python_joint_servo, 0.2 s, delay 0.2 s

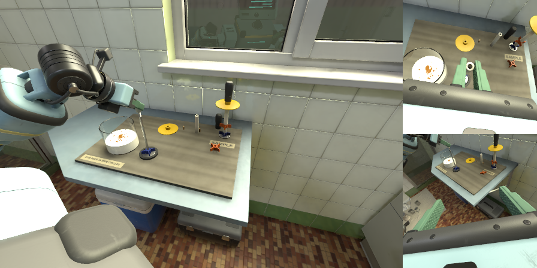R joints 90 25 -17 129 -93 85 2, 434 -57 288, 22 89 -39, 98 -21 5, 110. L joints 1 74 64 133 -116 87 44, 440 512 207, 70 25 -67, 34 -94 0, 15. Torso joints 294. Base. Camera 215 58 432, 62 54 -58, 66 -75 0
right.servo_j([1.563, 0.431, -0.300, 2.253, -1.625, 1.491, 0.034])
right.gripper.move(0.110)
left.servo_j([0.013, 1.298, 1.108, 2.316, -2.028, 1.521, 0.768])
left.gripper.move(0.015)
torso.move(0.294)
base.move(0.000, 0.000, 0.000)

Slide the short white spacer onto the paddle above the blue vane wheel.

left.servo_j([0.003, 1.275, 1.094, 2.332, -2.050, 1.508, 0.768])
left.gripper.move(0.014)
